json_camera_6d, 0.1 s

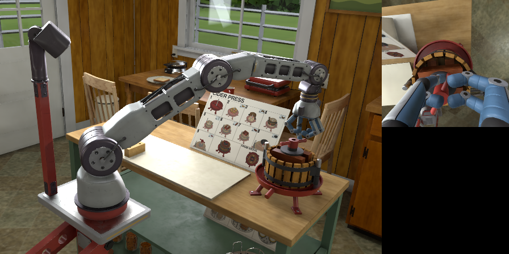R 414 43 1428, -4 93 37, 72 28 -64, 1, tips 0 -5 149, 18 12 109, -18 11 108, -18 -11 108. Base. Camera 759, 4 -93 -36
{"arm": {"position": [0.414, 0.043, 1.428], "rotation": [0.696, -0.235, 0.679, 0.717, 0.283, -0.637], "gripper": 0.001, "thumb": [0.000, -0.005, 0.149], "index": [0.018, 0.012, 0.109], "middle": [-0.018, 0.011, 0.108], "ring": [-0.018, -0.011, 0.108]}, "base": [0.000, 0.000, 0.000]}

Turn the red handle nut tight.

{"arm": {"position": [0.418, 0.047, 1.420], "rotation": [0.697, -0.234, 0.678, 0.716, 0.280, -0.639], "gripper": 0.000, "thumb": [0.001, 0.007, 0.144], "index": [0.018, 0.012, 0.108], "middle": [-0.018, 0.011, 0.108], "ring": [-0.018, -0.012, 0.108]}, "base": [0.000, 0.000, 0.000]}
